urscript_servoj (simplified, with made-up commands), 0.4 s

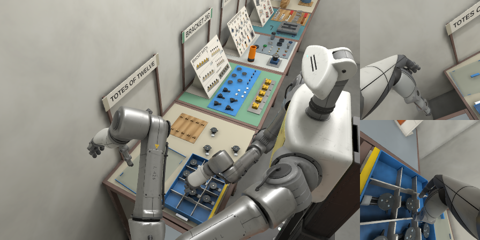R joints 12 9 -66 113 -14 -76 11, 424 81 59, 29 -17 -94, 57 82 3, 28, tips 14 20 134, 16 82 136, 7 47 77, -11 44 69. L joints 56 66 -22 126 67 -102 57, 601 307 490, 0 0 -100, -100 0 0, 104, tips 9 10 133, 25 -112 135, 6 -113 135, -11 -113 131. Torso joints 832. Base. Camera 185 668 1133, 32 -64 -70, -91 -41 -3
right: servoj([0.2045, 0.1521, -1.1543, 1.9743, -0.2371, -1.3272, 0.1943])
right: rq_move(187)
right: set_thumb([0.014, 0.020, 0.134])
right: set_index([0.016, 0.082, 0.136])
right: set_middle([0.007, 0.047, 0.077])
right: set_ring([-0.011, 0.044, 0.069])
left: servoj([0.9699, 1.1535, -0.3759, 2.1911, 1.1729, -1.7874, 0.9907])
left: rq_move(0)
left: set_thumb([0.009, 0.010, 0.133])
left: set_index([0.025, -0.112, 0.135])
left: set_middle([0.006, -0.113, 0.135])
left: set_ring([-0.011, -0.113, 0.131])
set_torso([0.832])
set_base([0.000, 0.000, 0.0000])

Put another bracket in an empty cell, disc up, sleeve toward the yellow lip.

right: servoj([0.3091, 0.3117, -1.0053, 2.0507, 0.0233, -1.3002, 0.1478])
right: rq_move(180)
right: set_thumb([0.013, 0.019, 0.134])
right: set_index([0.016, 0.083, 0.136])
right: set_middle([0.007, 0.047, 0.080])
right: set_ring([-0.011, 0.044, 0.071])
left: servoj([0.9717, 1.1541, -0.3750, 2.1908, 1.1748, -1.7888, 0.9908])
